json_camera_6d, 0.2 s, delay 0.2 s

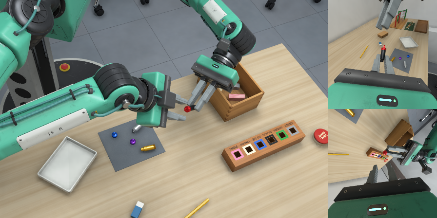R 38 1 904, 62 20 76, 11 -98 18, 28. L 79 -12 995, -55 83 -12, -77 -45 45, 13. Camera 976, 9 -54 -84
{"right": {"position": [0.038, 0.001, 0.904], "rotation": [-0.779, 0.028, 0.626, 0.107, -0.979, 0.176], "gripper": 0.028}, "left": {"position": [0.079, -0.012, 0.995], "rotation": [-0.316, -0.342, -0.885, -0.774, -0.447, 0.449], "gripper": 0.013}}

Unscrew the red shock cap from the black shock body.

{"right": {"position": [0.057, -0.013, 0.928], "rotation": [-0.683, -0.445, 0.579, 0.405, -0.890, -0.207], "gripper": 0.028}, "left": {"position": [0.120, -0.028, 0.994], "rotation": [-0.336, -0.515, -0.789, -0.714, -0.407, 0.570], "gripper": 0.000}}
